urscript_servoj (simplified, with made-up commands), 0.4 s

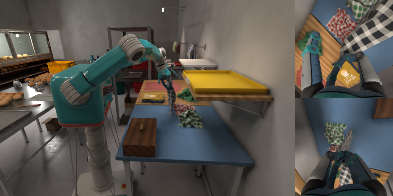R joints 128 24 -107 75 -65 69 124, 525 -2 258, 32 -7 -94, -53 81 -24, 0, tips 0 -5 122, 4 0 124, 0 5 121, -8 0 122. L joints 88 55 -60 90 -96 90 -46, 566 212 254, 32 -6 -95, -18 -98 0, 0, tips 0 7 120, 76 0 122, 0 -3 117, -75 0 122. Torso joints 405. Base. Camera 327 -928 567, 6 92 -38, 100 -7 -2
right: servoj([2.2312, 0.4171, -1.8726, 1.3152, -1.1283, 1.2031, 2.1590])
right: rq_move(255)
right: set_thumb([0.000, -0.005, 0.122])
right: set_index([0.004, 0.000, 0.124])
right: set_middle([0.000, 0.005, 0.121])
right: set_ring([-0.008, 0.000, 0.122])
left: servoj([1.5405, 0.9567, -1.0542, 1.5721, -1.6722, 1.5676, -0.8096])
left: rq_move(255)
left: set_thumb([0.000, 0.007, 0.120])
left: set_index([0.076, 0.000, 0.122])
left: set_middle([0.000, -0.003, 0.117])
left: set_ring([-0.075, 0.000, 0.122])
set_torso([0.405])
set_base([0.000, 0.000, 0.0000])

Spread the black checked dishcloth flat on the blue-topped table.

right: servoj([2.1803, 0.4082, -1.8820, 1.3333, -1.1353, 1.1642, 2.1723])
right: set_thumb([0.000, 0.022, 0.098])
right: set_index([-0.035, 0.000, 0.079])
right: set_middle([0.000, -0.029, 0.085])
right: set_ring([0.030, 0.000, 0.085])
left: servoj([1.4952, 0.9453, -1.0756, 1.5749, -1.6851, 1.5460, -0.8098])
left: set_thumb([0.000, -0.015, 0.102])
left: set_index([0.076, 0.000, 0.121])
left: set_middle([0.000, 0.025, 0.091])
set_base([0.000, 0.000, -0.0002])
